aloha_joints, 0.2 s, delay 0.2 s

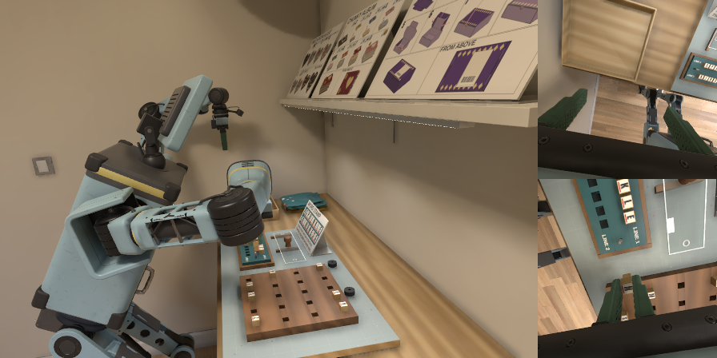R joints 133 37 -89 121 103 -92 -5, 408 -128 127, -1 -1 -100, 100 -1 -1, 16. L joints 37 134 16 104 139 -98 21, 358 394 352, 0 0 -100, 0 -100 0, 110. Torso joints 366. Base. Camera 326 -1093 554, 14 96 -24, 98 -16 -8
[0.651, 2.345, 0.273, 1.819, 2.427, -1.705, 0.370, 1.00, 2.314, 0.646, -1.560, 2.110, 1.799, -1.610, -0.094, 0.14, 0.366, 0.000, 0.000, 0.000]

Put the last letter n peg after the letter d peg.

[0.651, 2.343, 0.272, 1.820, 2.427, -1.704, 0.370, 1.00, 2.321, 0.352, -1.563, 1.986, 1.804, -1.560, 0.064, 0.00, 0.366, 0.000, 0.000, 0.000]
